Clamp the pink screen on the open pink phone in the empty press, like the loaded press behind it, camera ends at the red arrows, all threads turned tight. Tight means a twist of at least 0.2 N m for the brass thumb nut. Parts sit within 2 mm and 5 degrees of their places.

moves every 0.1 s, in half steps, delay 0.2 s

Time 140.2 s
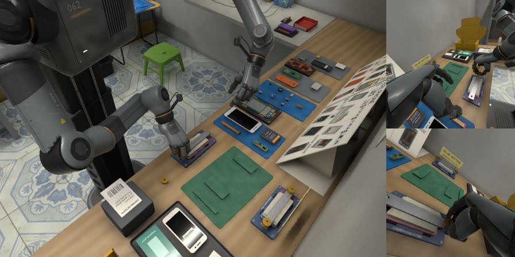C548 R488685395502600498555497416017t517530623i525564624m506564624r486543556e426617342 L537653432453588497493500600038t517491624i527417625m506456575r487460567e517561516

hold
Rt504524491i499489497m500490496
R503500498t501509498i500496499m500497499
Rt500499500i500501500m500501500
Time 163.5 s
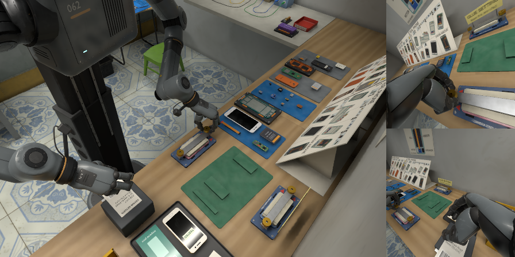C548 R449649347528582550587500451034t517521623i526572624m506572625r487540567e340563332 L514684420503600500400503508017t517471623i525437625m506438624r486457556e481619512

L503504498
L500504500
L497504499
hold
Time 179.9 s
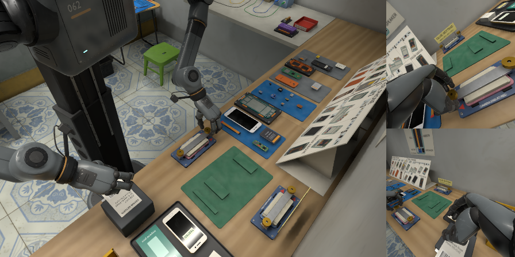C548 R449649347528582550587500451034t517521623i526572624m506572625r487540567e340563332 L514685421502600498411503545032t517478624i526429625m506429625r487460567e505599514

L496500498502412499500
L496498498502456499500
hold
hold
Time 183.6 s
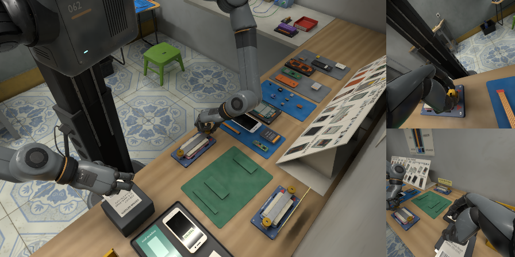C548 R450649347528582550587500451034t517521623i526572624m506572625r487540567e340563332 L515686421497600501591503460017t517470623i525436624m506436624r487458557e530577467

L494498499500612500500e486476420
L496500501501612502500
L496500501502612499500
L496498501502612499500
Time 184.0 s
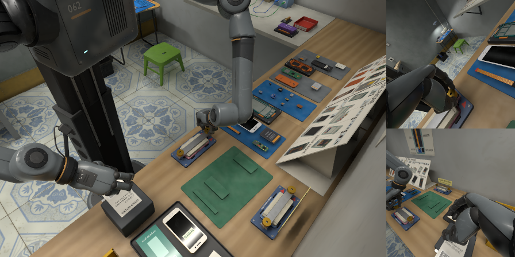C548 R450649347528582550587500451034t517521623i526572624m506572625r487540567e340563332 L515686421499600502534503406017t517470623i525436624m506436624r486457556e528574450

L497500499502588499500
L498500501502544499500
hold
hold
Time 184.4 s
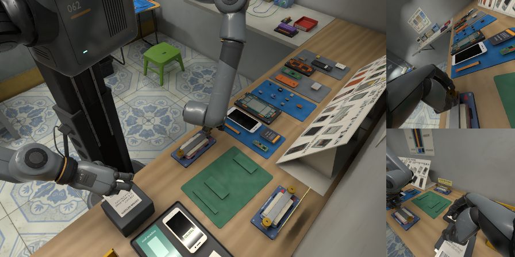C548 R449649347528582550587500451034t517521623i526572624m506572625r487540567e340563332 L515686421501600503460503408017t517470623i525436624m506436624r486457556e525568438

hold
L498498501t501484495i499508498m500507497
Lt501500500i500501500m500501500
Lt500501500i500499500m500499500
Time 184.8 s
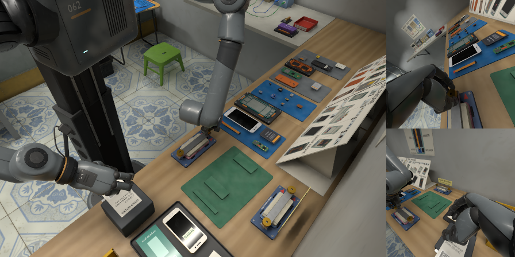C548 R449649347528582550587500451034t517521623i526572624m506572625r487540567e340563332 L515686421502600503455504411017t517470623i525436625m506436624r486457556e525567437

Lt500501500i500499500m500499500
Lt499501500i500498500m500498500
Lt500502500i500497500m500497500
Lt499505500i501495500m500495500r500502504
Lm500497500r500503506
Li500499500m500498500r500502507
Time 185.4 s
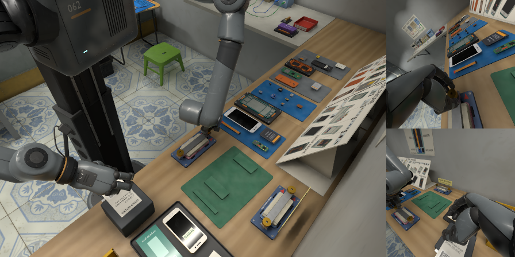C548 R449649347528582550587500451034t517521623i526572624m506572625r487540567e340563332 L514685421502600503455504411024t517473623i525432625m506433625r486457556e525567437

Lt500501500r500501506
Lr500500504
L500498500
Lr500500501
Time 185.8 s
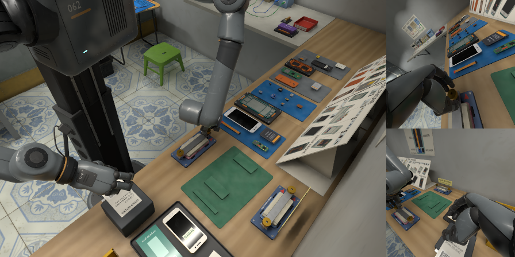C548 R449649347528582550587500451034t517521623i526572624m506572625r487540567e340563332 L514685421502600503455504411031t517477623i526429625m506430625r487460564e525567437

Lr500500501
L501500502500476500500
L501498502500432500500
L503498501498400501500
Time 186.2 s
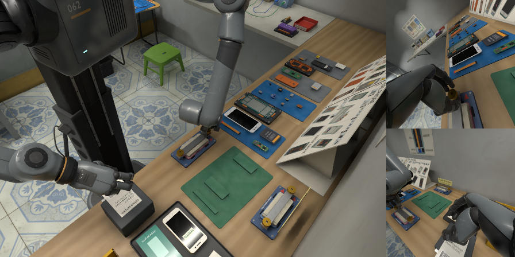C548 R449649347528582550587500451034t517521623i526572624m506572625r487540567e340563332 L514685421502600503455504411031t517477623i526430625m506429625r487460566e525567437

L503500501498392501500
L504500502500390500500
L502500503500390500500e513522566
L501500502498388501500
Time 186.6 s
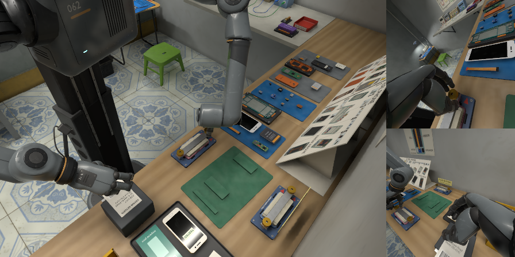C548 R449649347528582550587500451034t517521623i526572624m506572625r487540567e340563332 L515685421500600503516503401031t517477623i526430625m506429625r487460567e528572447

L499500503498390501500
L499500503498390501500
L499500503498390501500
L499500503499390498500
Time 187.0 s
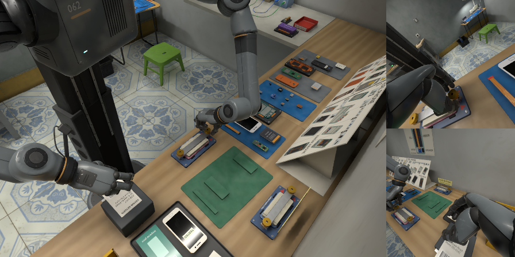C548 R449649347528582550587500451034t517521623i526572624m506572625r487540567e340563332 L515685421497600502583504444031t517477623i526430625m506429625r487460567e530577462

L499500503499388498500e489492604
L498500501497388499500
L497500502497390499500
L496500501497390499500
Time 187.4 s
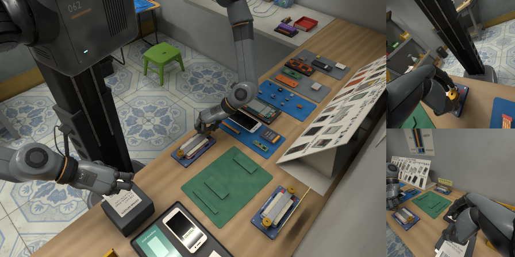C548 R450649347528582550587500451034t517521623i526572624m506572625r487540567e340563332 L515685421497600500597503523031t517477623i526430625m506429625r487460567e529577483

L497500499497390499500
L497500499497390499500
L496498501499390498500
L494498499499390498500
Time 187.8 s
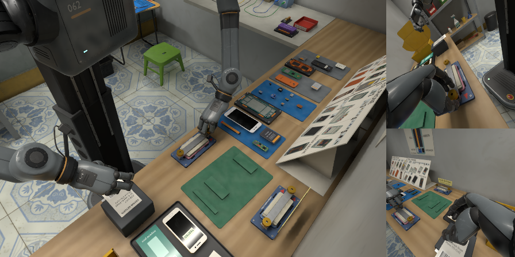C548 R450649347528582550587500451034t517521623i526572624m506572625r487540567e340563332 L515685421498600498550503586031t517477623i526430625m506429625r487460567e523576502

L496498498499390498500
L497498499499388498500
L498498497498388497500e460572508
L498500497499390496500
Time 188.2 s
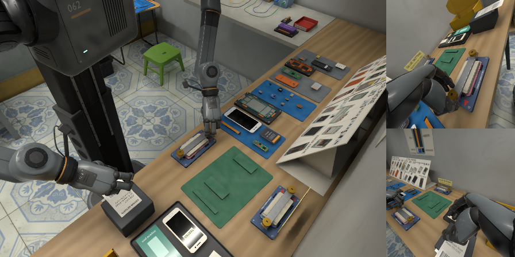C548 R449649347528582550587500451034t517521623i526572624m506572625r487540567e340563332 L514685421500600497472503596031t517477623i526430625m506429625r487460567e513582515

L499500496501390497500
L498500497502388499500e456600453
L498500497501388497500
L495498496501412497500e459578443
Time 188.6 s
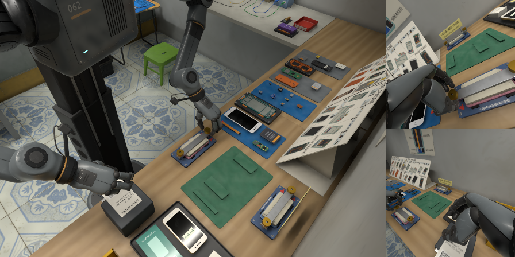C548 R449649347528582550587500451034t517521623i526572624m506572625r487540567e340563332 L515685421502600498411503545031t517477623i526430625m506429625r487460567e504599514

L496498498502456499500
L499498498
hold
L500500500
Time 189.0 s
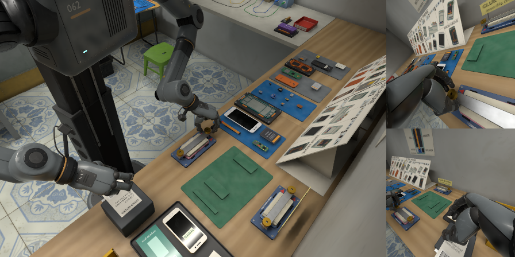C548 R449649347528582550587500451034t517521623i526572624m506572625r487540567e340563332 L514685421503600500401503486031t517477623i526430625m506429625r487460567e497614504

Lt500495500i499506500m500506500
Lt500489500m500511500
Li499506500m500505500
Lt500499500i500501500m500500499
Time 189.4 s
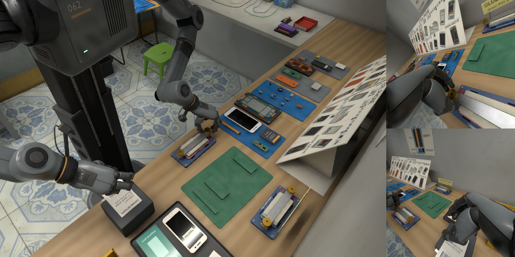C548 R450649347528582550587500451034t517521623i526572624m506572625r487540567e340563332 L514685421503600500401503487029t517476623i525431625m506431625r487460567e497614504

Lt501490497i499507498m500506497r500500499
Lt503478492i499513496m500513495r500500497
Lt503476491i499514495m500513495
Lt503479493i499512496m500511496r500500497
Lr500500497
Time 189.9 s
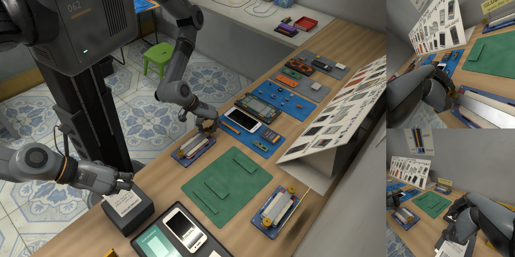C548 R449649347528582550587500451034t517521623i526572624m506572625r487540567e340563332 L514685421503600500401503487018t517470623i525436625m506436624r487460565e497614504

Lr500500497
Lr500500497
hold
L499500498500524500500r500499497
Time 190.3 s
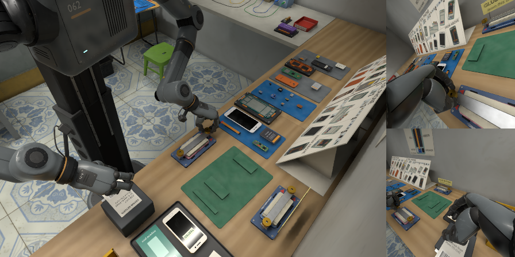C548 R449649347528582550587500451034t517521623i526572624m506572625r487540567e340563332 L514685421503600500401503487018t517470623i525436625m506436624r487460561e497614504

L499500498500568500500
L498498501500600500500e546414553
L498500501500610500500t503477492i499512496m500512495r500499499
L500500500498610501500t503474490i499514495m500513494e542404537
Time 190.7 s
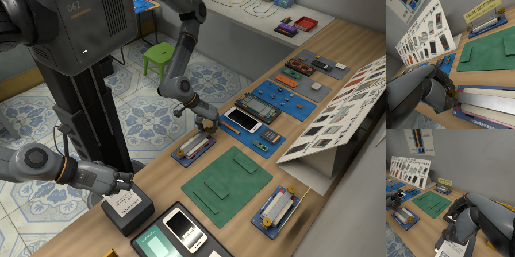C548 R449649347528582550587500451034t517521623i526572624m506572625r487540567e340563332 L514685421504600500402504519018t517470623i525436625m506436624r487459558e500609508

L500500500499610503500t503471488i499515495m500514494r500499499
L500500500499610503500t504470487i499516494m500515493r500499499
L500500500498610501500
L500500500498610501500
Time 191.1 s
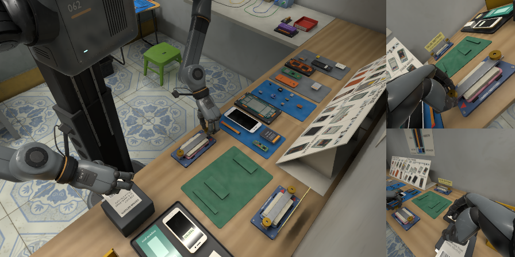C548 R450649347528582550587500451034t517521623i526572624m506572625r487540567e340563332 L514685421502600498447503585017t517470623i525436624m506437624r486458557e509589516

L499500498499610503500
L499500498501610502500e557468425
L499500498501610502500
L499500498502610503500
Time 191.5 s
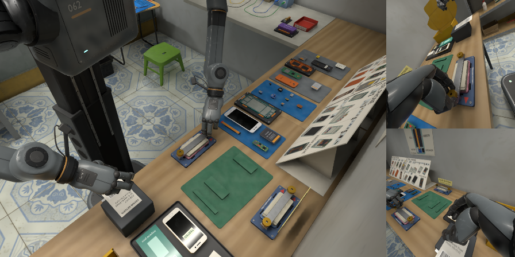C548 R450649347528582550587500451034t517521623i526572624m506572625r487540567e340563332 L514685421500600496525504597017t517470623i525437624m506437624r486457556e518578510

L499500498501610502500
L499500498503612501500
L499500498503612501500
L499500498503610501500
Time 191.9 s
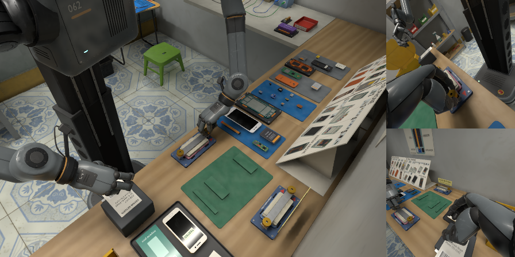C548 R450649347528582550587500451034t517521623i526572624m506572625r487540567e340563332 L515685421497600497588504548017t517470623i525437624m506437624r486457556e527577493

L499500498502610499500e509498392
L499500498502610499500
L499500498503610501500
L499500498502610499500
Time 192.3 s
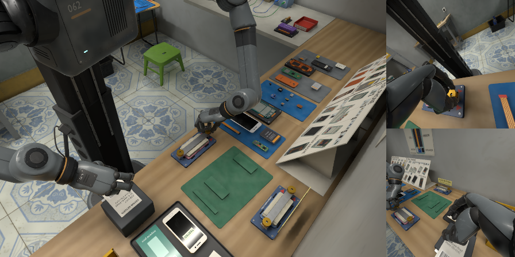C548 R450649347528582550587500451034t517521623i526572624m506572625r487540567e340563332 L515686421497600501591503459017t517470623i525437624m506437624r486457556e530577467

L499500498500610500500
L499500498500610500500
L499500498502610499500
L499500498502608499500e483466432
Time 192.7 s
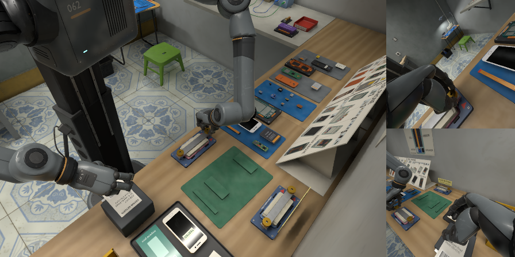C548 R449649347528582550587500451034t517521623i526572624m506572625r487540567e340563332 L515686421498600503532503405017t517470623i525437624m506437624r486457556e528574450

L499500498500608500500
L500498500500584500500
L500498500500540500500
L500500500500510500500
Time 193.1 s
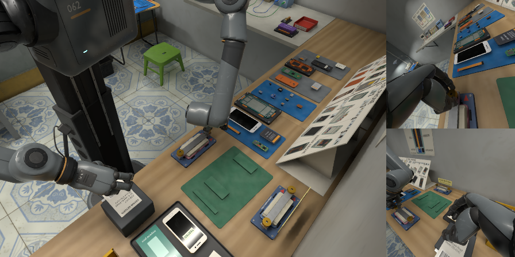C548 R449649347528582550587500451034t517521623i526572624m506572625r487540567e340563332 L515686421501600503464503407017t517470623i525437624m506437624r486457556e526569440

Lt502472489i499514495m500512495
Lt501479493i499510497m500509497
Lt501489497i500505498m500505498
L500498500t501500500i500501500m500501500
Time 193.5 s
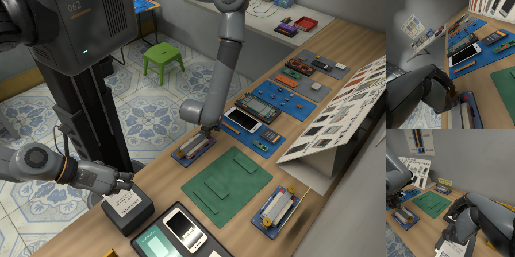C548 R450649347528582550587500451034t517521623i526572624m506572625r487540567e340563332 L515686421501600503455503411017t517470623i525437624m506437624r486457556e525567437

Lt501501500i500499500m500500499
Lt500501500i500499500m500499500
Lt500501500i500498500m500498500
Lt500502500i500498500m500498500
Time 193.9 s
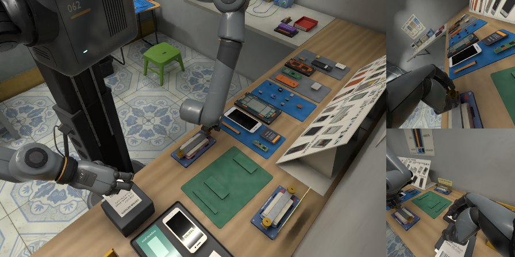C548 R449649347528582550587500451034t517521623i526572624m506572625r487540567e340563332 L515686421501600503455503411021t517473623i525435625m506436624r486457556e525567437

Lt500505500i500495500m500495500r500501504
Lt500504500i500497500m500495500r500503506
Lt500502500i500498500m500497500r500503507
Li500499500r500501505
Lr500500504
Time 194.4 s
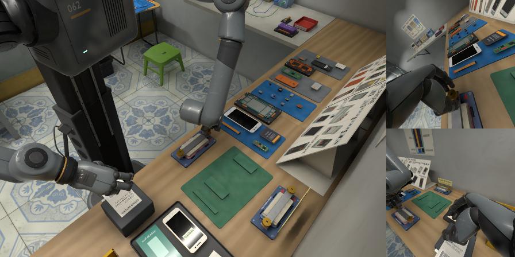C548 R449649347528582550587500451034t517521623i526572624m506572625r487540567e340563332 L515685421501600503455503411031t517477623i526430625m506430625r487459561e525567437

L500498500
Lr500500502
hold
L501500502500476500500
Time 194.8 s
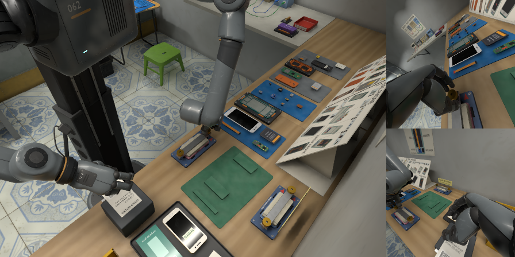C548 R449649347528582550587500451034t517521623i526572624m506572625r487540567e340563332 L515685421501600503455503411031t517477623i526430625m506430624r487460566e525567437

L501500502500430500500
L502500503500398500500
L502500503500388500500
L502500503500388500500
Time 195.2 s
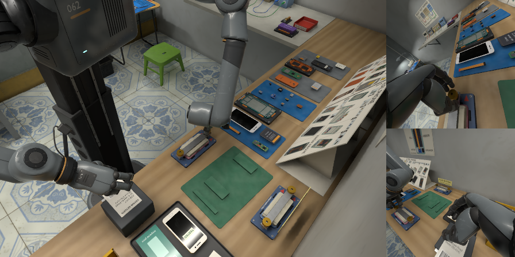C548 R449649347528582550587500451034t517521623i526572624m506572625r487540567e340563332 L515685421500600503487503401031t517477623i526429625m506430624r487460567e526569440

L501500504500386500500
L499500503500386500500
L499500503498386501500
L499500503498386501500e506508590
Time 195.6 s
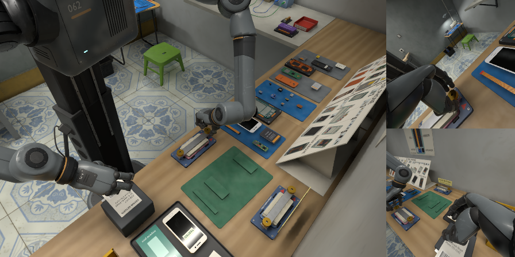C548 R450649347528582550587500451034t517521623i526572624m506572625r487540567e340563332 L515685421498600503564504424031t517477623i526429625m506430624r487460567e529575454

L498500504500386500500
L498500501499386498500
L497502502497386499500
L497500502497386499500
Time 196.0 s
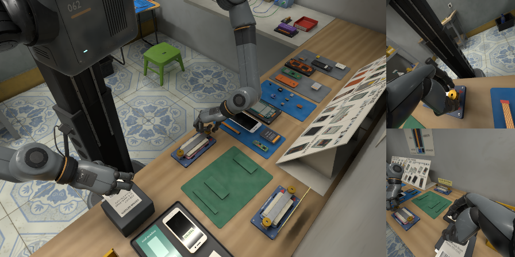C548 R450649347528582550587500451034t517521623i526572624m506572625r487540567e340563332 L515685421497600501600503497031t517477623i526429625m506430624r487460567e530577473

L497500502497388499500
L497500499497386499500
L497500499497386499500
L496500498497386499500
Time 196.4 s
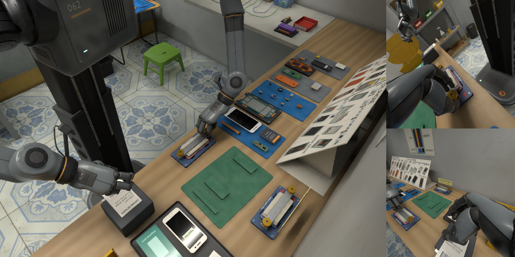C548 R450649347528582550587500451034t517521623i526572624m506572625r487540567e340563332 L514685421498600498570503572031t517477623i526429625m506430624r487460567e526576495

L496500498499386498500
L498500501499410498500
L499500503499456498500
L500500500
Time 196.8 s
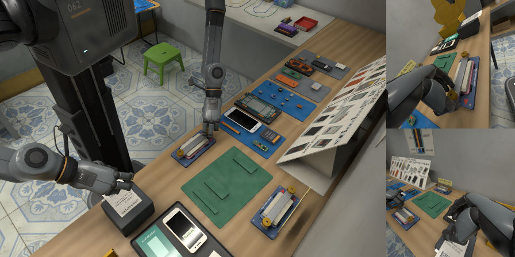C548 R449649347528582550587500451034t517521623i526572624m506572625r487540567e340563332 L514685421499600497495503600031t517477623i526429625m506430624r487460567e517579511

hold
hold
hold
hold
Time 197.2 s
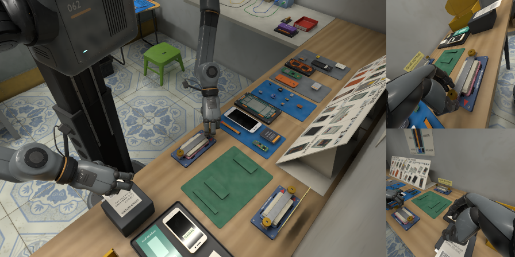C548 R450649347528582550587500451034t517521623i526572624m506572625r487540567e340563332 L514686421500600497484504599031t517477623i526429625m506430624r487460567e513582515

L497498499
L497500499
hold
hold
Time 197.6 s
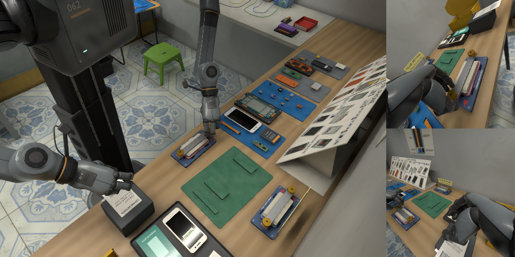C548 R449649347528582550587500451034t517521623i526572624m506572625r487540567e340563332 L514685421501600496484504599031t517477623i526429625m506430624r487460567e513582515

hold
Lt500498500i500503500m500503500
L503500501t500492500i499508500m500508500
L504500499t500496500i500503500m500502500
L504498499t500491498i500504499m500504499r500500499
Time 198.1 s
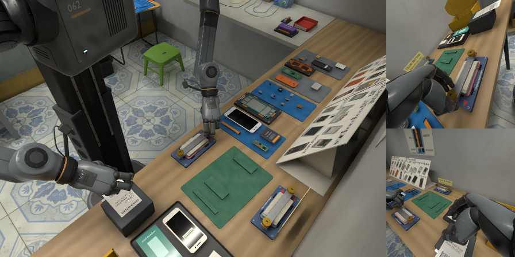C548 R449649347528582550587500451034t517521623i526572624m506572625r487540567e340563332 L514685421501600496484504599030t517477623i526430625m506430624r487460567e513582515

Lt502480494i499508497m500509496r500500497
L502500499500506500500t503469488i499515495m500514494
L502500499500546500500t503470488m500514494r500500497
L501500497500588500500t503470488i499515495m500514494r500500497
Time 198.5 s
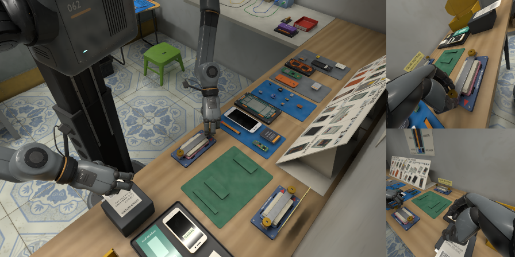C548 R449649347528582550587500451034t517521623i526572624m506572625r487540567e340563332 L514685421500600496484504599019t517471623i525435624m506435624r487460565e513582515

L502500499500610500500r500500497
L502498499501614502500r500500497e550480417
L502498499501614502500r500500497
L500500500503614501500
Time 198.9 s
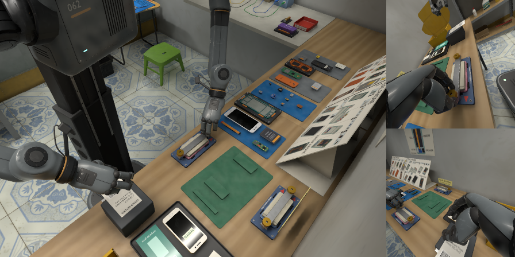C548 R450649347528582550587500451034t517521623i526572624m506572625r487540567e340563332 L514686421499600496536504593017t517470623i525436624m506437624r487460561e521576506

L499500498503616501500r500499498
L499500498503614501500
L499500498503614501500
L499500498503616501500r500499499
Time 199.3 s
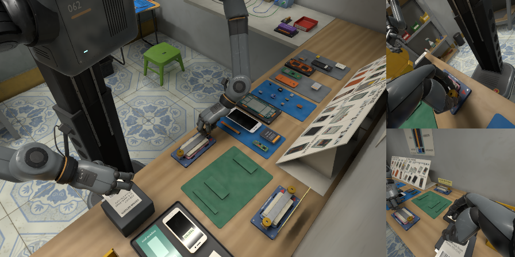C548 R449649347528582550587500451034t517521623i526572624m506572625r487540567e340563332 L515686421497600498593503536017t517470623i525436624m506437624r487460558e529577486

L497498499503614501500
L497498499502614499500e495486397
L497500499502614499500
L497500499503616501500
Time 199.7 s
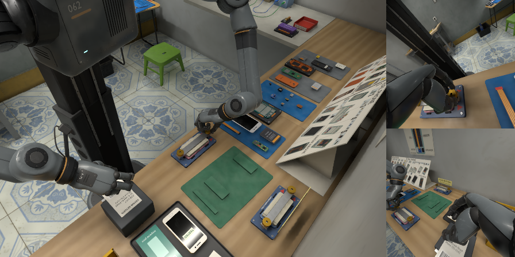C548 R450649347528582550587500451034t517521623i526572624m506572625r487540567e340563332 L515686421497600501589503454017t517470623i525436624m506437624r487458557e530577465

L497498499503614501500
L497498499500614500500
L496500501500616500500
L497500499502608499500
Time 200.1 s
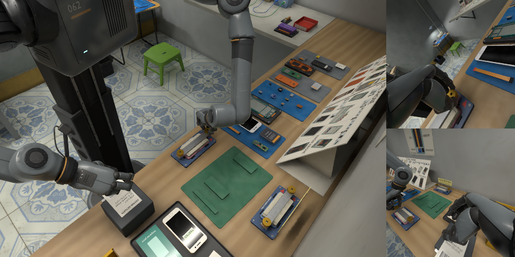C548 R449649347528582550587500451034t517521623i526572624m506572625r487540567e340563332 L515686421499600503526503403017t517470623i525436624m506437624r487458557e528573447

L497498499502568499500
L498498501502526499500
hold
hold
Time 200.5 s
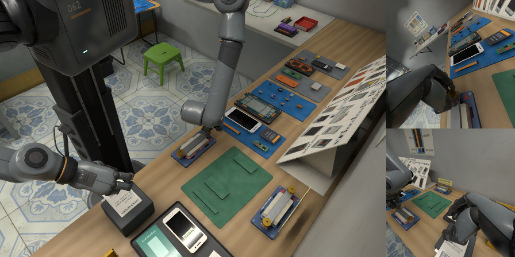C548 R449649347528582550587500451034t517521623i526572624m506572625r487540567e340563332 L515686421501600503457503410017t517470623i525436624m506436624r487458557e525567437

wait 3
L499498503
hold
hold
Lt501484495i499508498m500507497
Lt501500500i500501500m500501500
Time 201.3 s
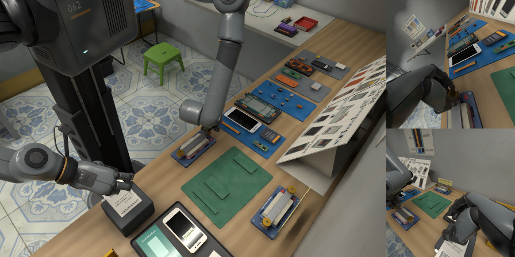C548 R449649347528582550587500451034t517521623i526572624m506572625r487540567e340563332 L515686421502600503455504411019t518471623i525435624m506436624r487458557e524567437

Lt500501500i500499500m500499500
Lt500501500i500498500m500498500
Lt499501500i500498500m500498500
Lt499501500i500497500m500497500
Lt499503500i500497500m500497500
Lt500503499i500499500
Lr500500501
Lt500501500i500499500m500499500r500501505
